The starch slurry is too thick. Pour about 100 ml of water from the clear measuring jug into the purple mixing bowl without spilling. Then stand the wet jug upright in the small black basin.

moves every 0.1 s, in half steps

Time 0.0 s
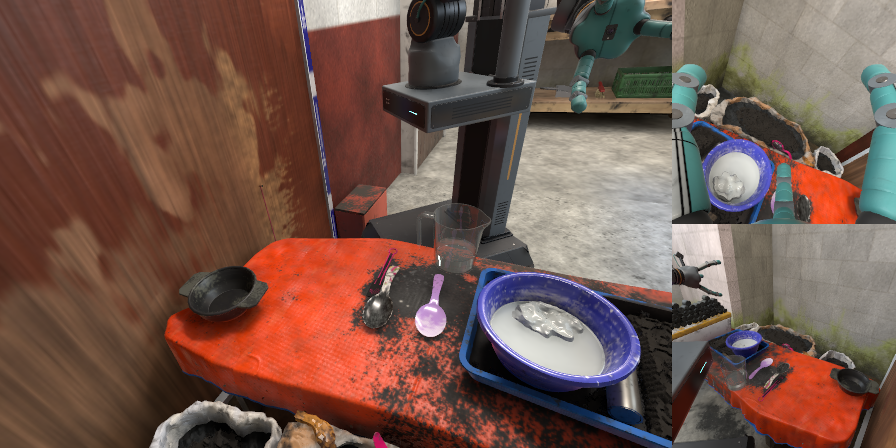C533 R595518368471516406405503530142t500418647i571541647m429541647e600433450

R498498501
R497500502
R489504501504502503500
R474512503509504504500
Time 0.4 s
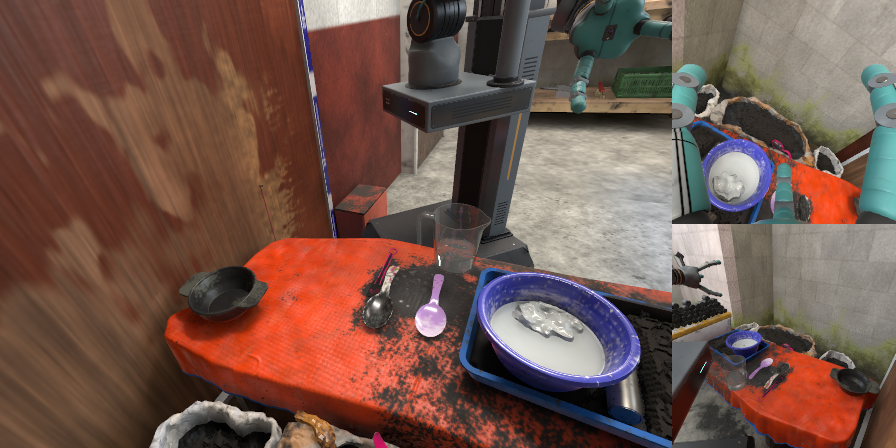C533 R594518368471516406405502530142t500418647i571541647m429541647e600433449

R457522506517508509500
R439534509525512511500
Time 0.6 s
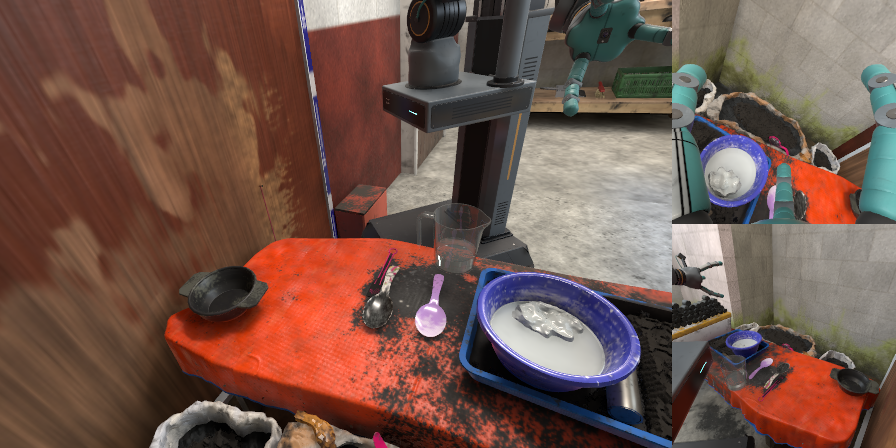C533 R593519368470518406405501531142t500418647i571541647m429541647e599433449

R423546513534514515500
R409556521542516518500
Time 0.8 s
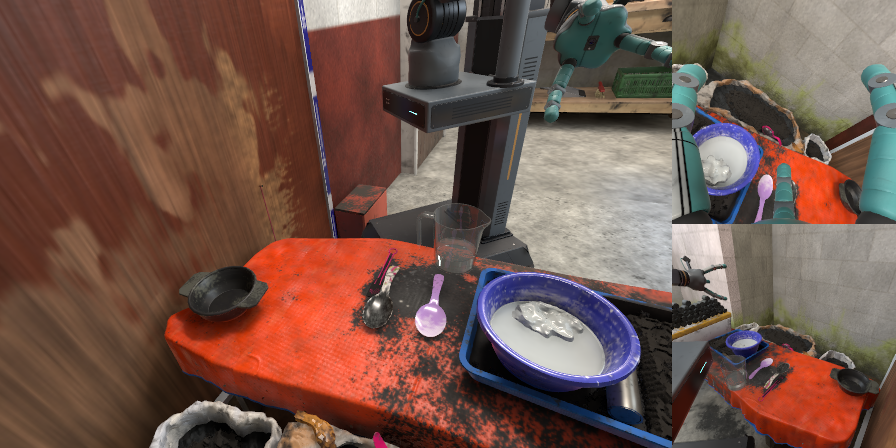C533 R588522369466523409406495534142t500418647i571541647m429541647e597433448

R396566531552516519500
R388574542560514517500
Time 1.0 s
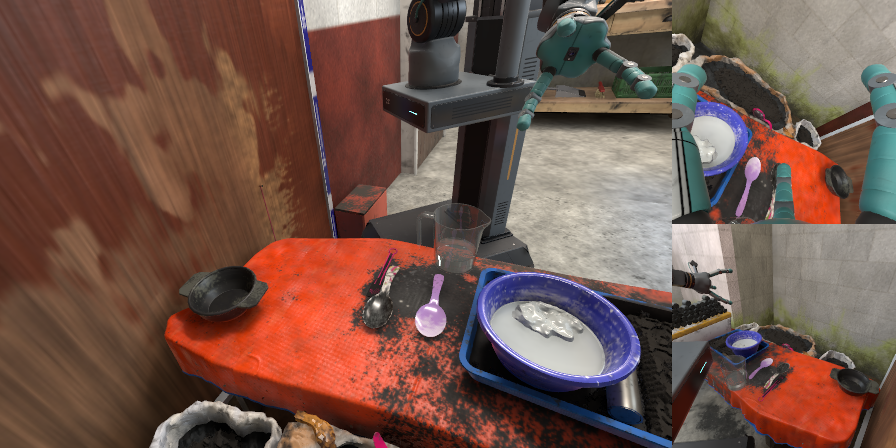C533 R578528371459534415409483537142t500418647i571541647m429541647e594432447

R386582554568510515500
R388586567572506510500
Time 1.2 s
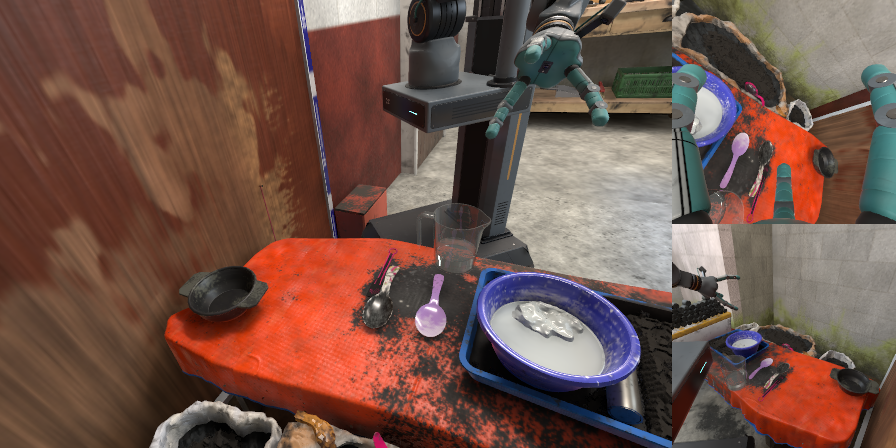C533 R569535375454546424411472537142t500418647i571541647m429541647e589431446

R397588578576500505500
R406586587578494500500
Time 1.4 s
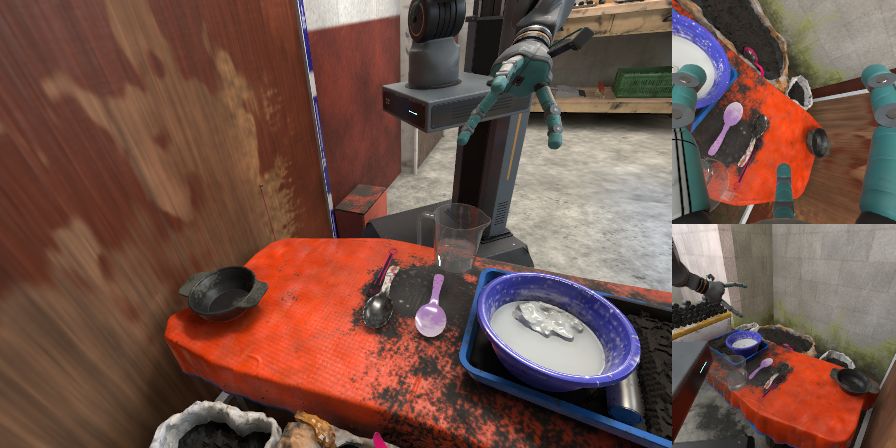C533 R562541379452556432412465533142t500418647i571541647m429541647e584431445

R422582594577488491500
R436576600574480481500
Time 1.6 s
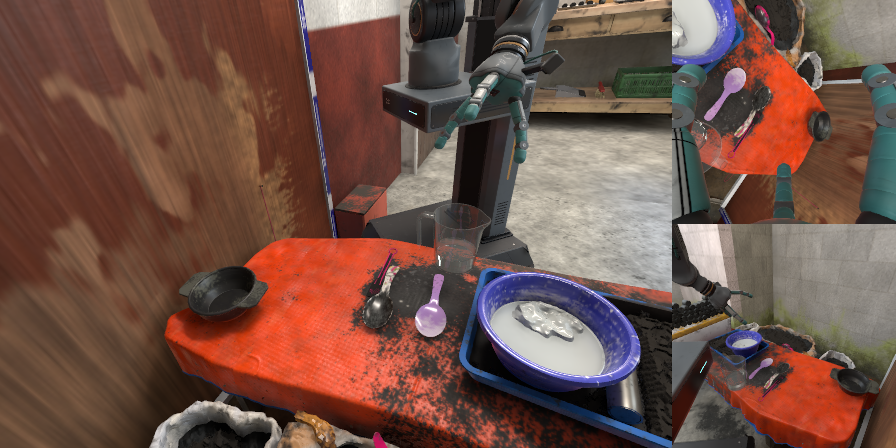C533 R553550388454572448411458520142t500418647i571541647m429541647e578430445

R455568601569474473500
R472556598561468466500
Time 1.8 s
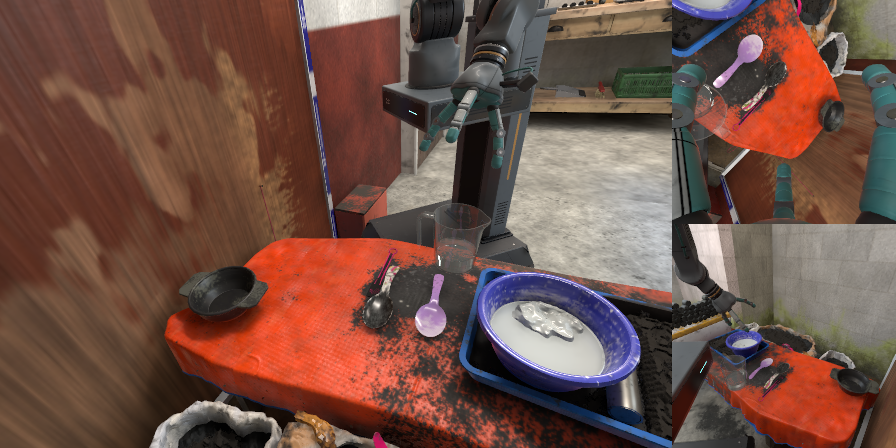C533 R549557397462584461408461507142t500418647i571541647m429541647e571429445

R490544588550464458500
R503530579540462453500
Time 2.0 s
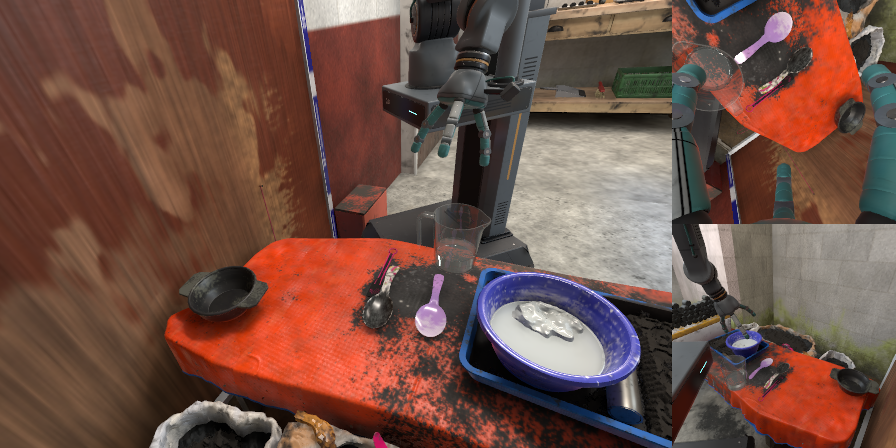C533 R548561404473592472405470492142t500418647i571541647m429541647e565428446

R513516568527460450500
R520502556516458450500
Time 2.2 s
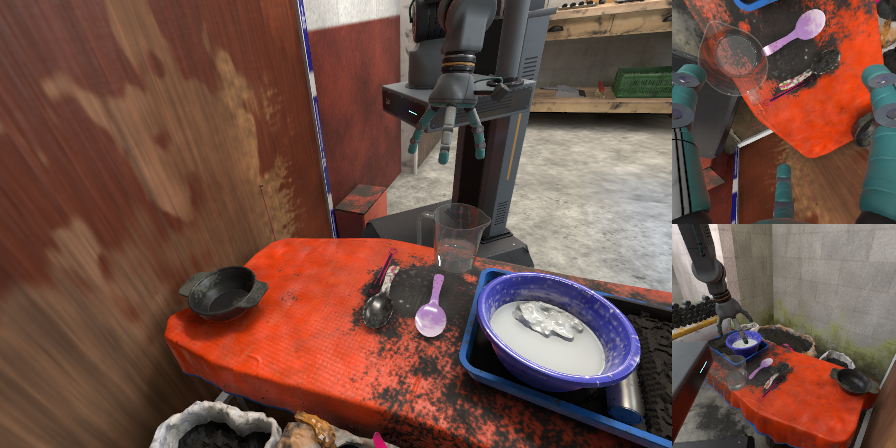C533 R549563410489597479403484480142t500418647i571541647m429541647e559427448

R523490542504460450500
R523480529493462451500
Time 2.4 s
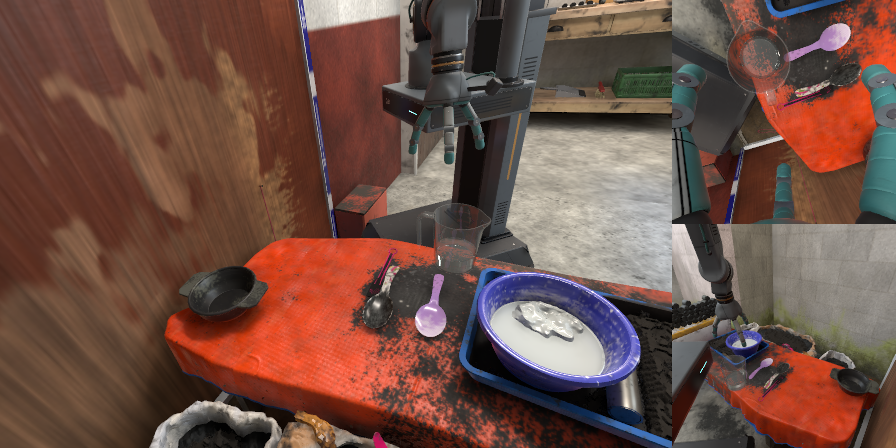C533 R551563414504598482405498469142t500418647i571541647m429541647e554426450

R521472518485466456500
R517468509479470462500
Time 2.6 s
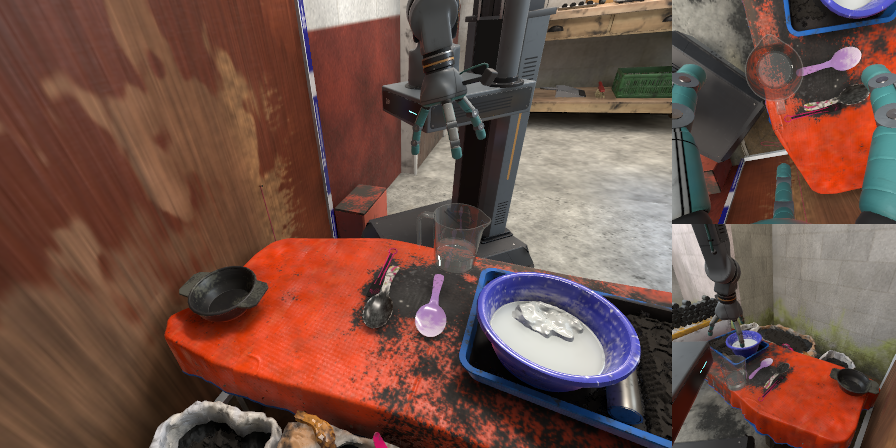C533 R554561416519596480409509460142t500418647i571541647m429541647e549426452

R513464502474476466500
R510462497474480471500
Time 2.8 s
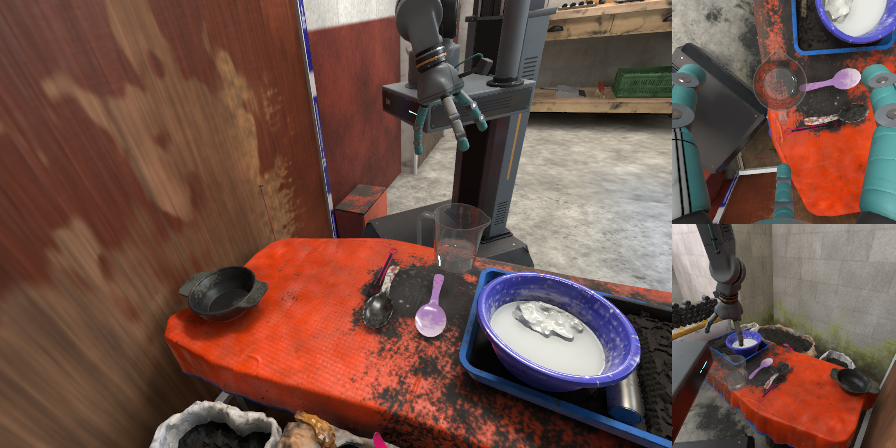C533 R555558416529592475413515452142t500418647i571541647m429541647e545425454

R506464494476484477500
R503468494477486483500
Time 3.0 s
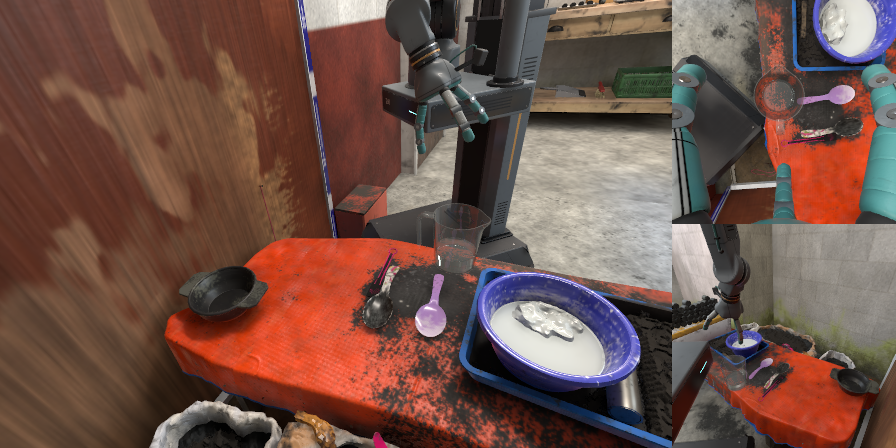C533 R556555415537588471417518447142t500418647i571541647m429541647e543425456

R500474496482490487500
R498480497486494492500
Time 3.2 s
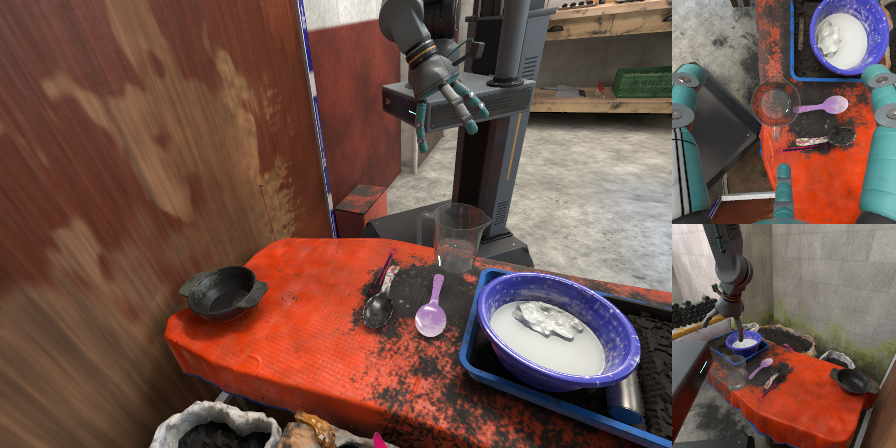C533 R556553415541586468419518444142t500418647i571541647m429541647e541424457

hold
hold
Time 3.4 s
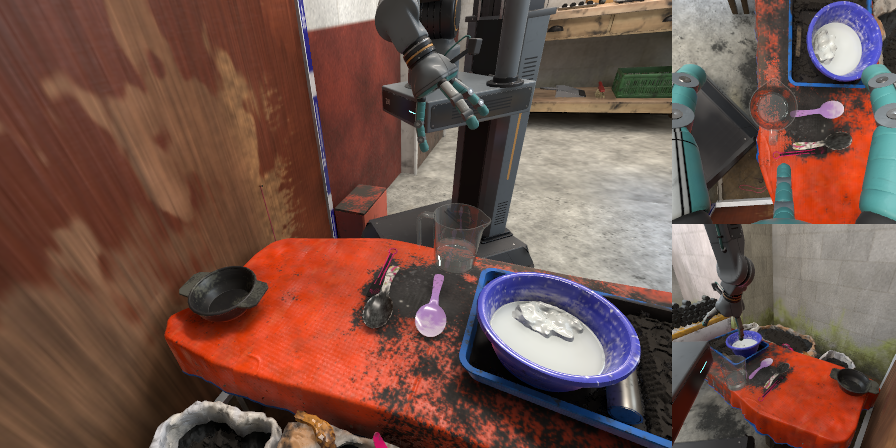C533 R556551414543583465420517442142t500418647i571541647m429541647e540424458

hold
hold
hold
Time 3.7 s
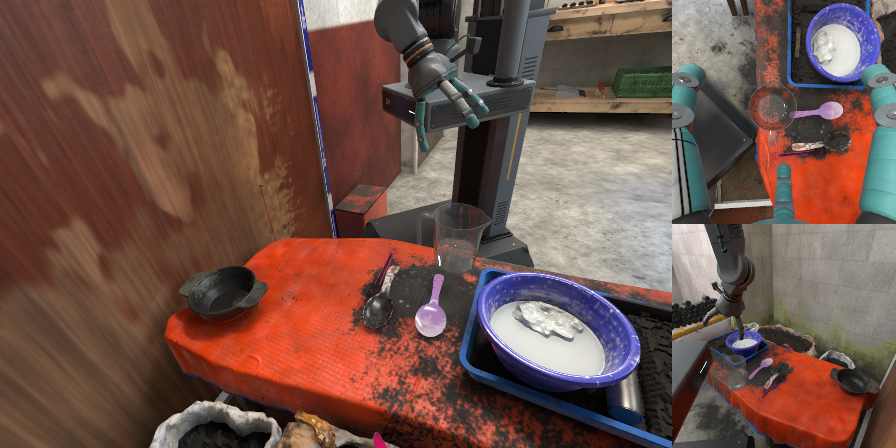C533 R556551414544583465420517442142t500418647i571541647m429541647e540424458

hold
R500498504
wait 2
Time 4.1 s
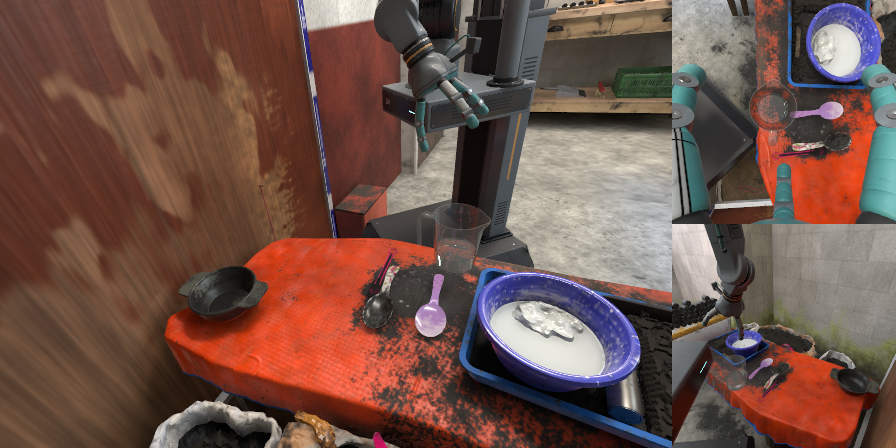C533 R556551414544583465420517442142t500418647i571541647m429541647e540424458

hold
hold
R500502500
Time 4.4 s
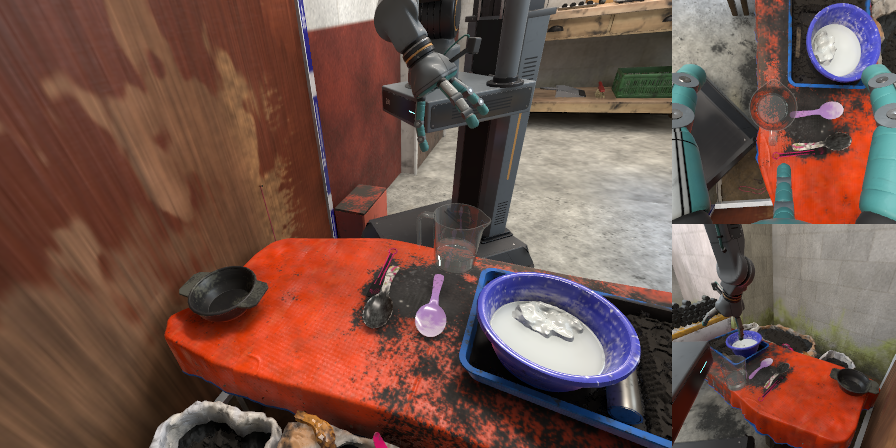C533 R556551415544583465420517442142t500418647i571541647m429541647e540424458

R500512500e500516500
R500528500e500532500
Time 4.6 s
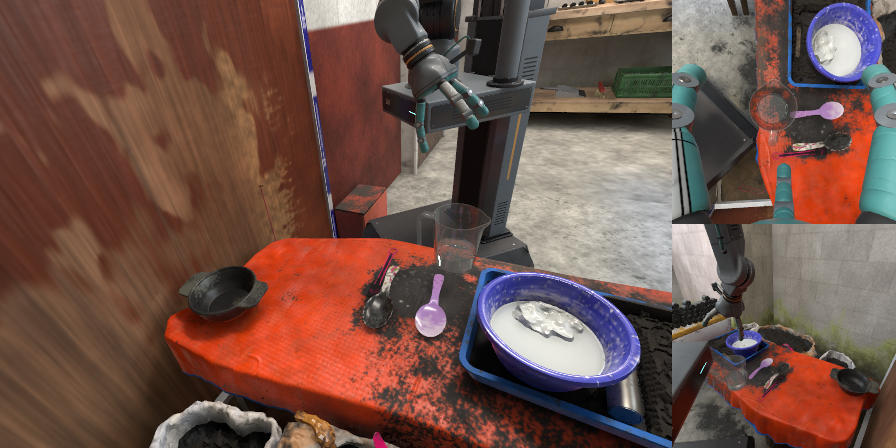C533 R556552414544583465420517442142t500418647i571541647m429541647e540425458

R499546503e499548498
R499560503e495560491
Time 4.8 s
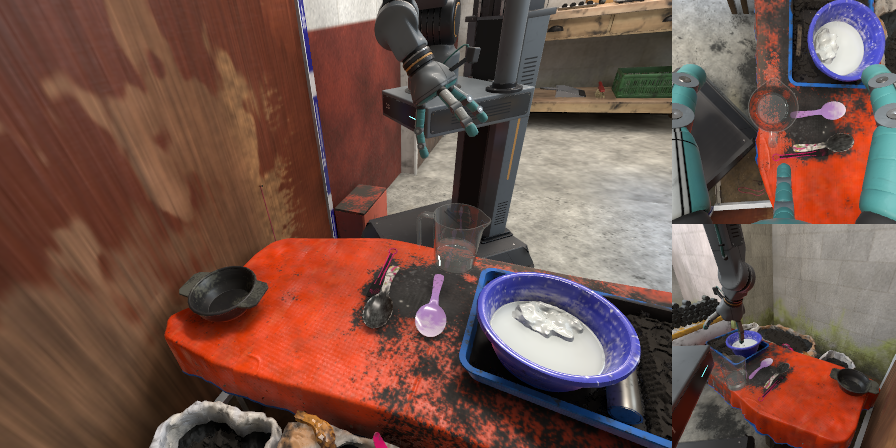C533 R556556414544583465420517442142t500418647i571541647m429541647e540428457

R499562503e496560493
R499562503e496562493
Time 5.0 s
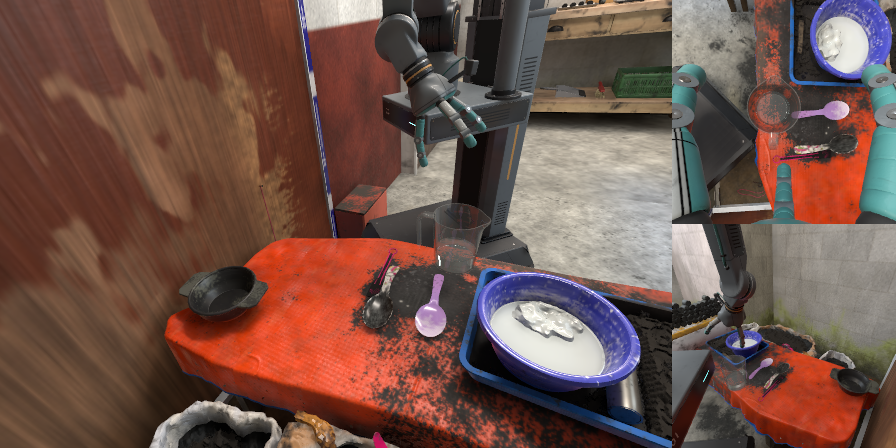C533 R556561414544583465420517442142t500418647i571541647m429541647e539433457

R501558502e498558497
R501554502e500556500
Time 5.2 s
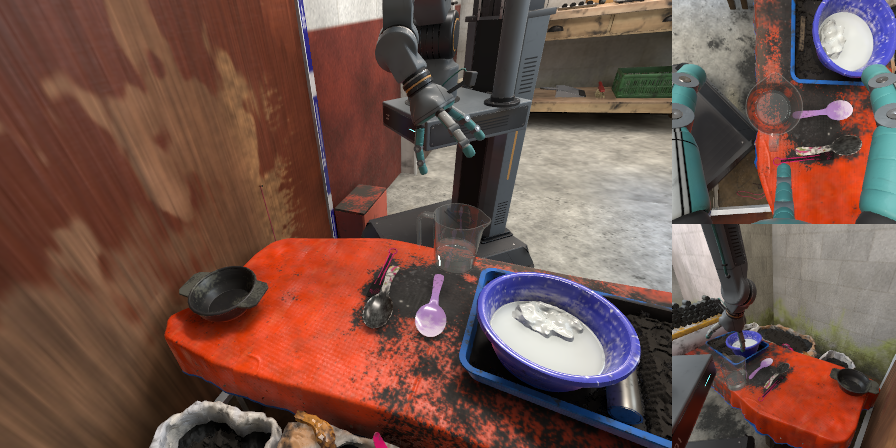C533 R556567414544583465420517442142t500418647i571541647m429541647e539438456

R501552502e501554502
R498550501e502554503
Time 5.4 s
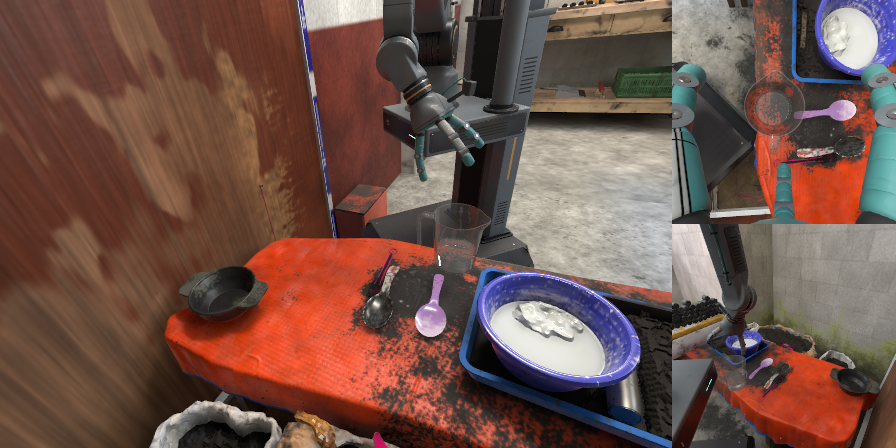C533 R556570414544583465420517442142t500418647i571541647m429541647e539442456

R498554501e501556502
R498556501e500558500
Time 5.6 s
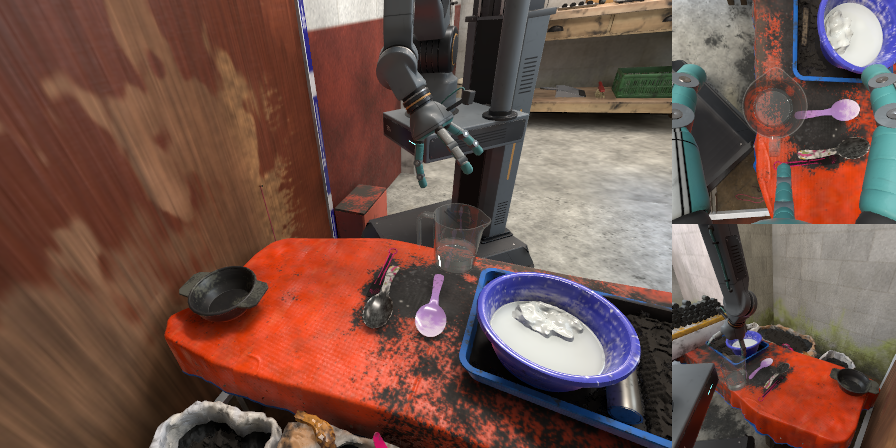C533 R556575414544583465420517442142t500418647i571541647m429541647e539447456

R501556502e500558500
R501554502e500556500
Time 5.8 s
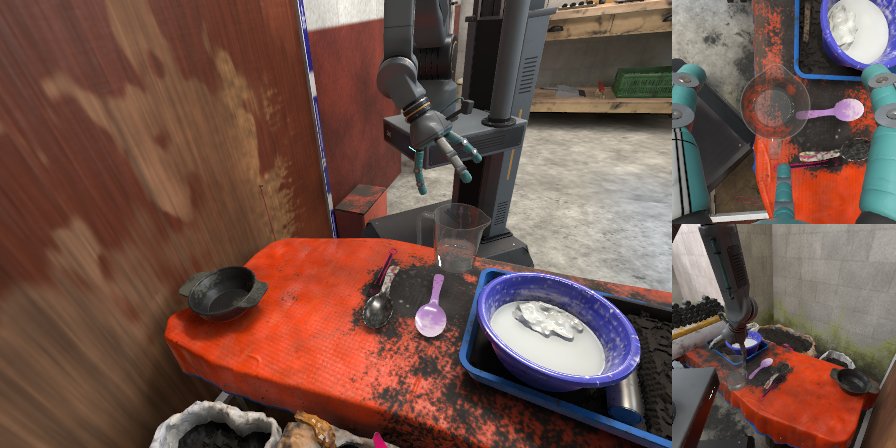C533 R556580414544583465420517442142t500418647i571541647m429541647e539451456

R501550502e502552503
R499538503e507544512
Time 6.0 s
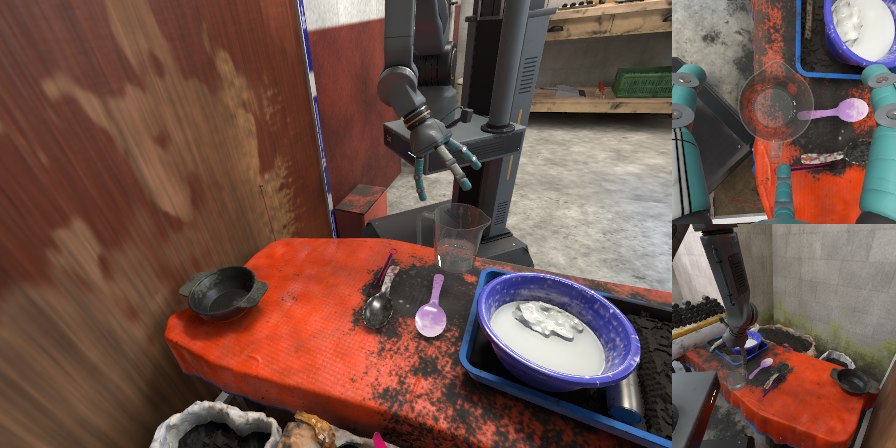C533 R556583414544583465420517442142t500418647i571541647m429541647e539456456

R499522503
hold
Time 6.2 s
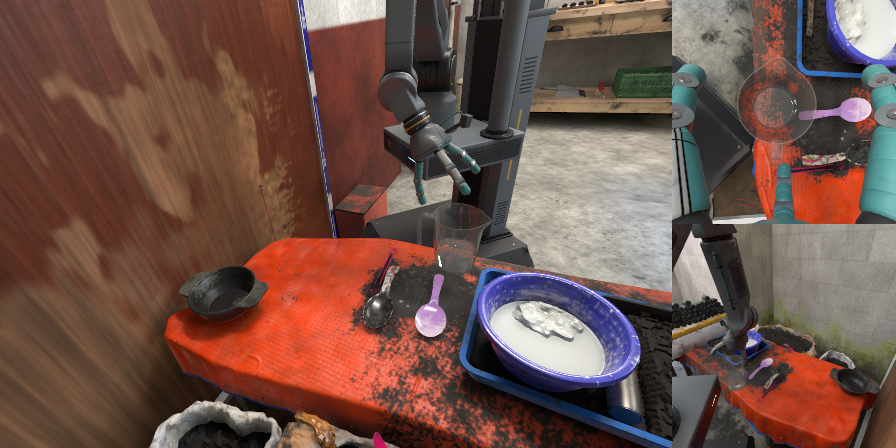C533 R556586415544583465420517442142t500418647i571541647m429541647e540459458

hold
hold
R502504499503506501500
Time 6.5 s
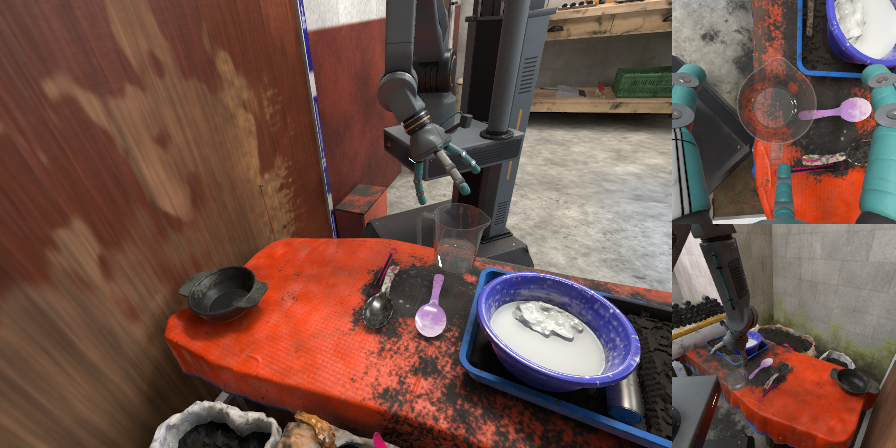C533 R556586415544583465420517442142t500418647i571541647m429541647e540459458

R504508500505512502500
R509514500510522501500
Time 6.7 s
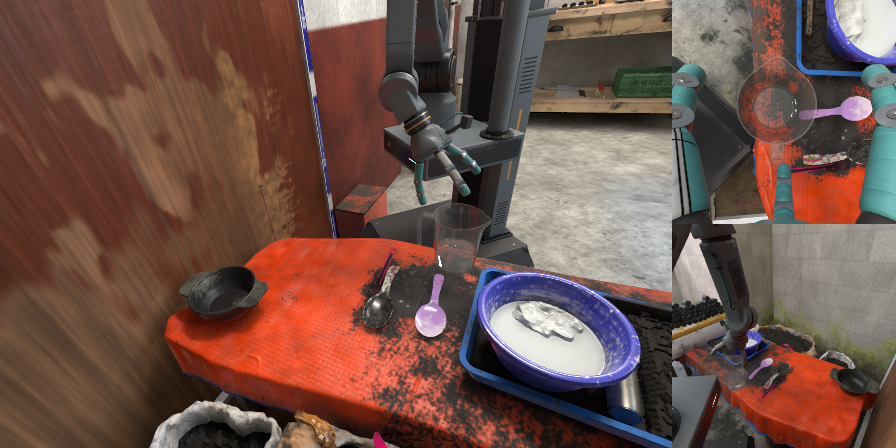C533 R557586414542583465419518444142t500418647i571541647m429541647e541459458

R511520499514530504500
R514524497516536505500
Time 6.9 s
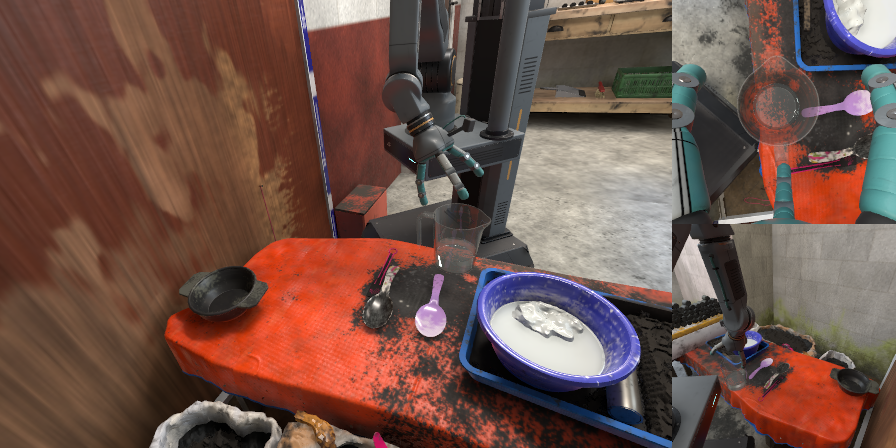C533 R557588414539585465415519451142t500418647i571541647m429541647e542459457

R516526496518540504500
R516530496518540504500
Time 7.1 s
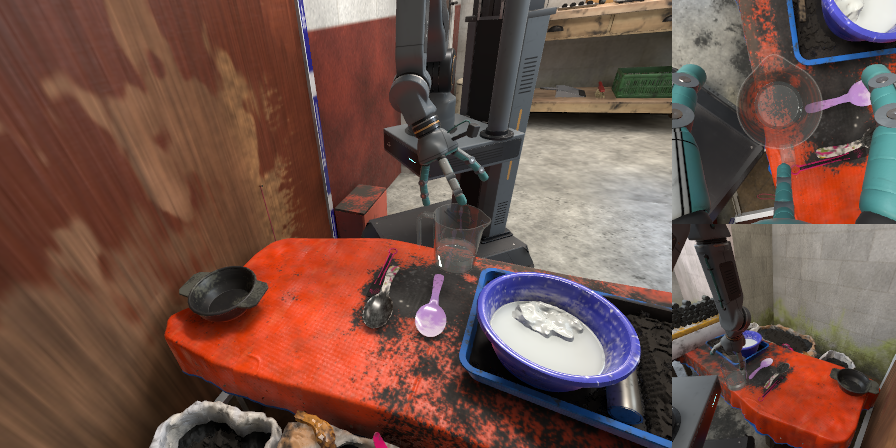C533 R558590414535587465410520461142t500418647i571541647m429541647e544460455

R516538496518540504500
R513556495517534506500
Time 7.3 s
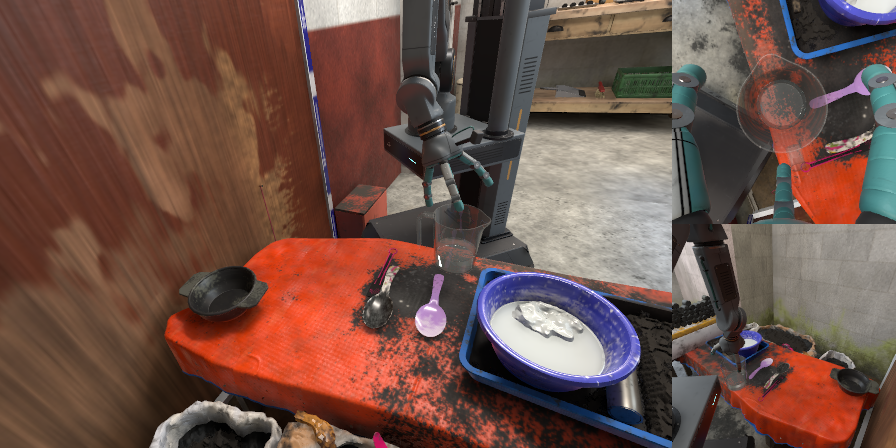C533 R560593413530589466406521472142t500418647i571541647m429541647e547461452

R511572496515528506500
R507578496510516506500
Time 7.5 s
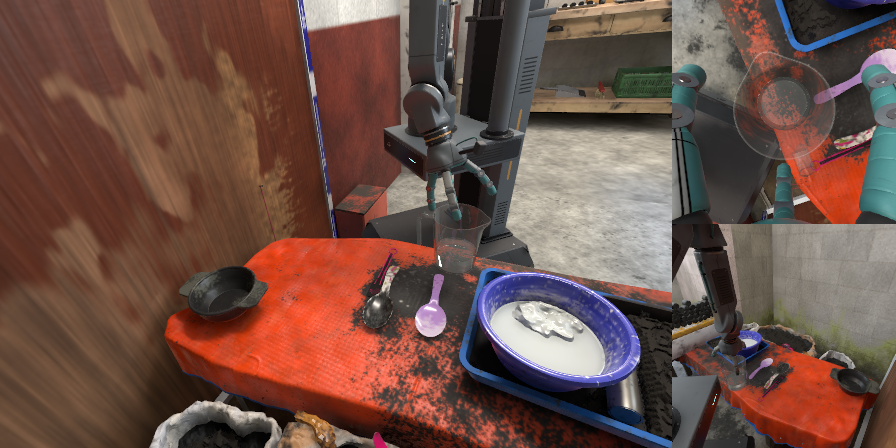C533 R561598413526591468404521481142t500418647i571541647m429541647e549464448

R505574497
R502562499504504503500
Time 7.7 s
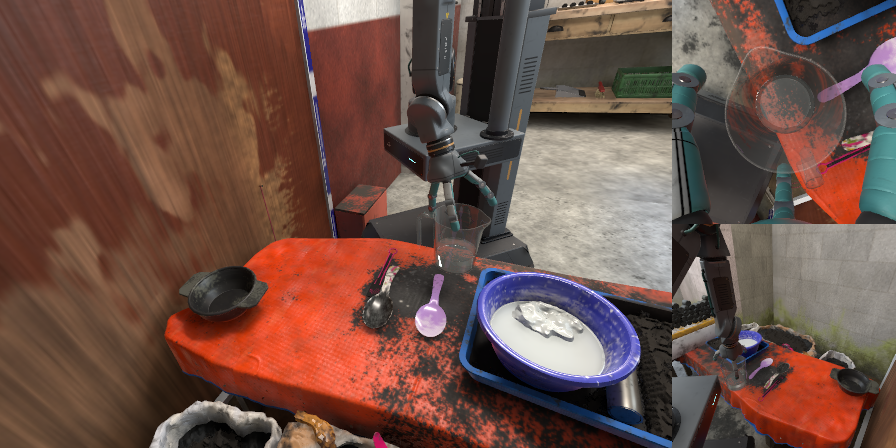C533 R561605412524592469403520485142t500418647i571541647m429541647e549469442

R502550499502502503500
R500532500
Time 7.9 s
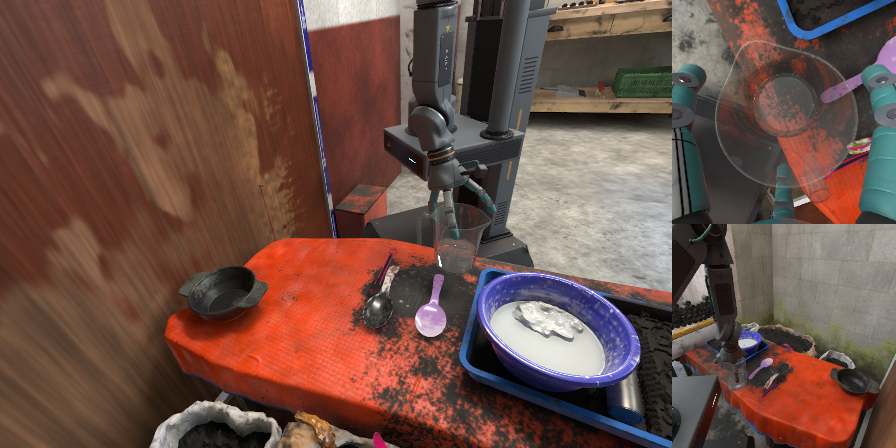C533 R561610412523593470403519486142t500418647i571541647m429541647e548473438

hold
hold
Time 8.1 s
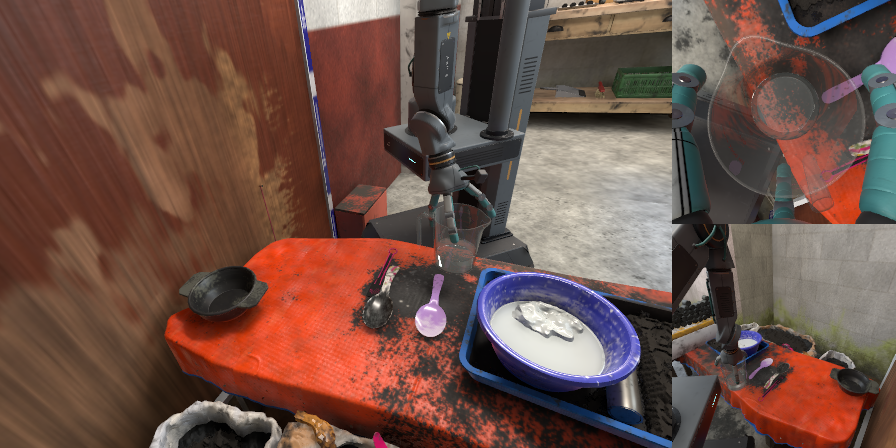C533 R561612412522593470403519486142t500418647i571541647m429541647e548475436

hold
hold
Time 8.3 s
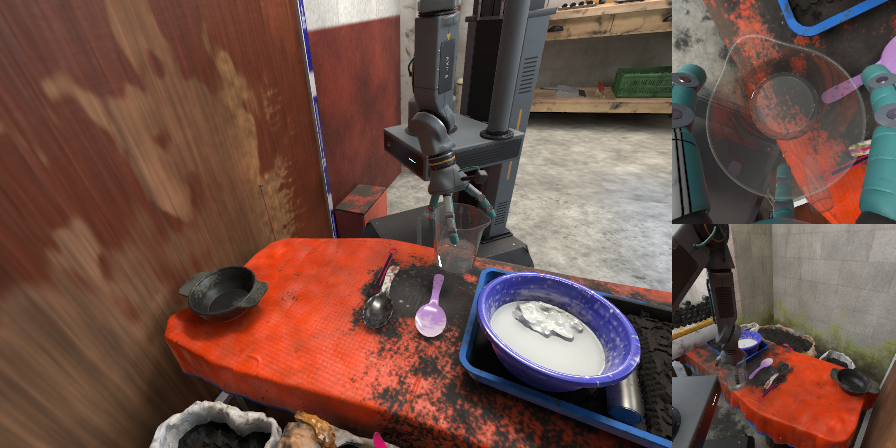C533 R561612412522593470403518486142t500421647i569540647m431540647e548475436

Rt500505500i496498500m504498500
hold
Ri496498500m504498500
Rt500503500i496498500m503498500
Rt500503500i496498500m504498500
Rt500503500i497498500
Rt500503500i497498500m503498500
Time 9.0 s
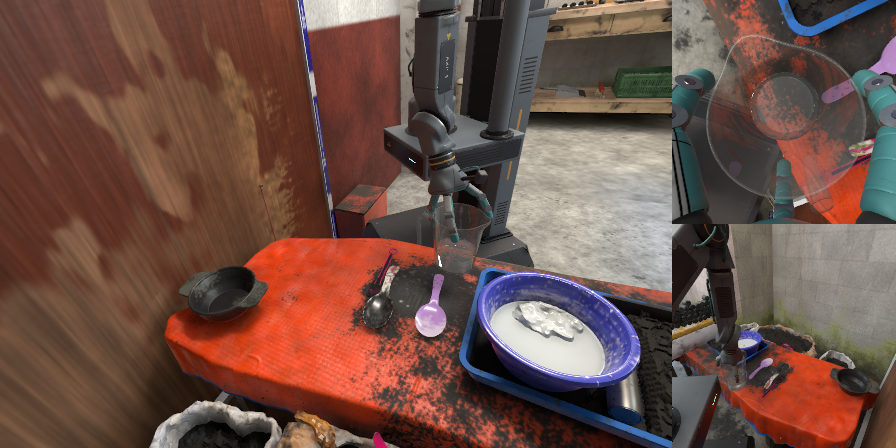C533 R561612412522593470403518486132t500425647i563537647m436537647e548475436

Rt500503500i497498500m503498500
Rt500503500i497498500m503498500
Rt500503500i497498500m503498500
Rt500503500i497498500m499501500
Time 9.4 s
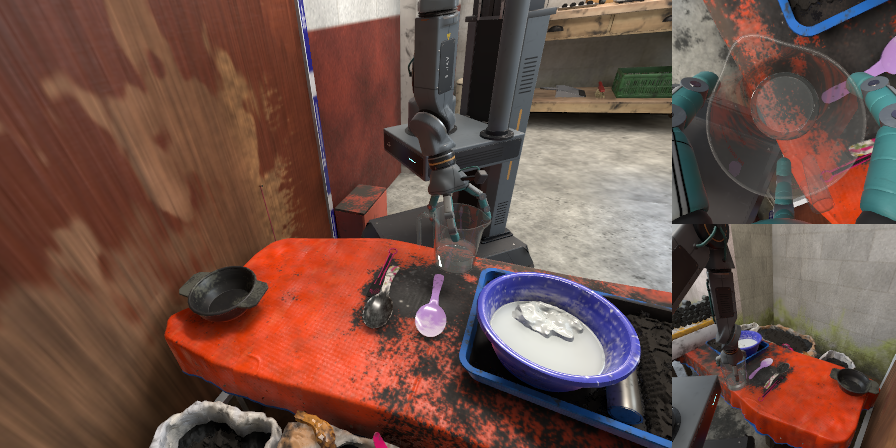C533 R561612412522593470403518486122t500431647i559534647m439535647e548475436

Rt500503500i497498500
Rt500501500m503498500
Rt500509502i486492502m517490502
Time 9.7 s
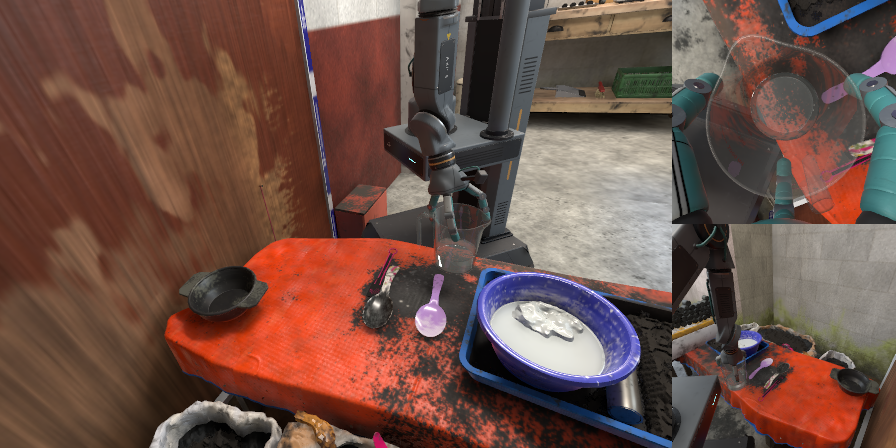C533 R561612412522593470403519486121t500432647i558533647m438536647e548475436

Rt500521501i471484500m532482500
Rt500530500i461478496m541476497
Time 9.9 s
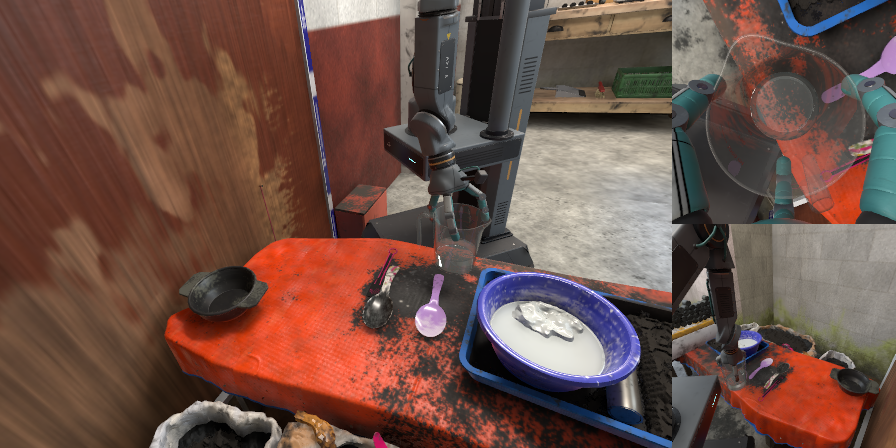C533 R561612412522593470403518486115t500436647i556532647m441534647e548475436

R501494502m541477496
R500478500t500525499i462478495
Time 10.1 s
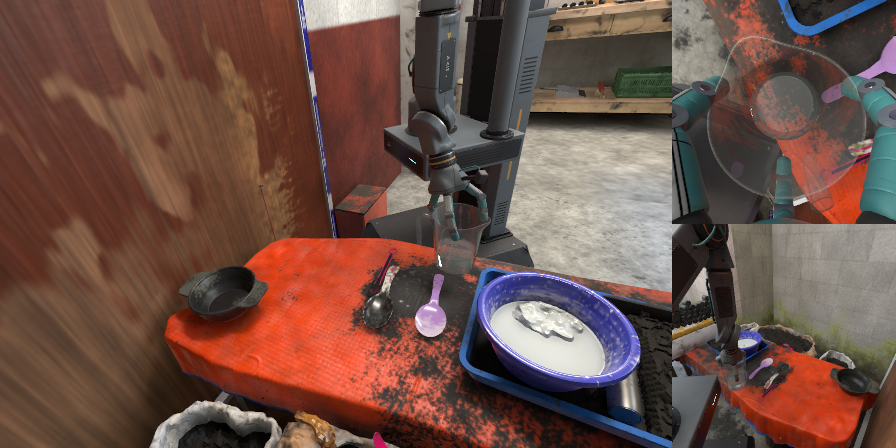C533 R561612412522593470403518486113t500438647i555533647m441534647e549475436

R500456500m542476496
R500420500t500523500i464476496m542477496
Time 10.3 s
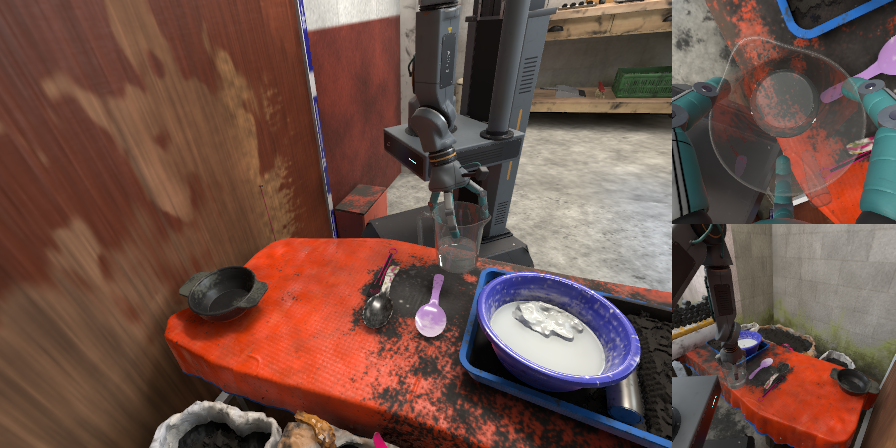C533 R561608412522593470403518486112t500439647i555534647m442533647e549473438

R498394501
R498384497500498500500
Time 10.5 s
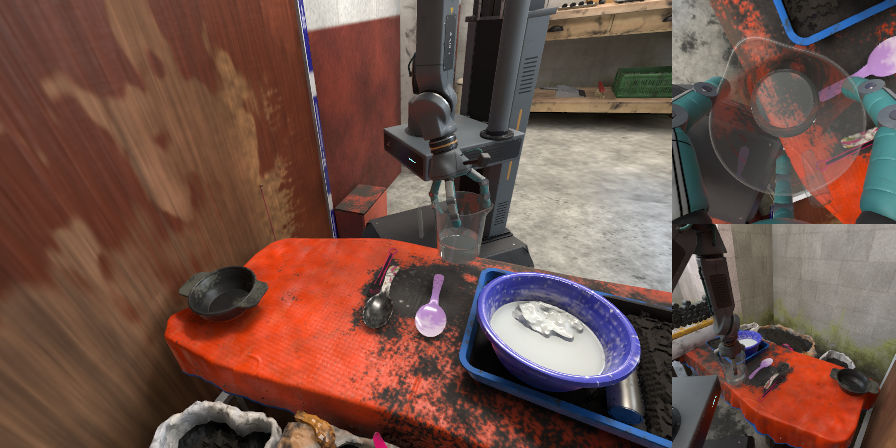C533 R561602412522593470403519486112t500439647i555534647m442533647e551466444

R497392490502496503500m541480496
R495410480504492507500
